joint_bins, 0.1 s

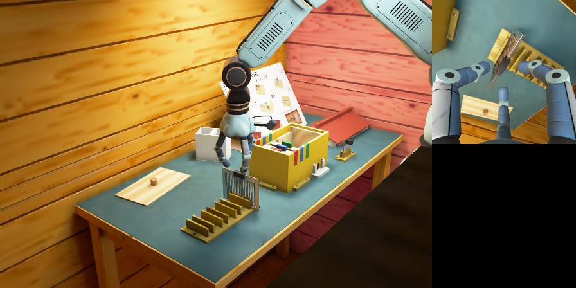R joints -18 38 96 -4 42 -52, 499 156 141, -1 -3 -100, 30 95 -3, 48, tips 0 -32 147, 28 16 147, -27 16 147. Torso joints 314. Base. Camera 98 1192 663, 38 -84 -39, -92 -40 -3

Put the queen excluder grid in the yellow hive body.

128 129 128 128 128 128 86 128 128 128 128 128 128 128 128 128 128 128 128 128
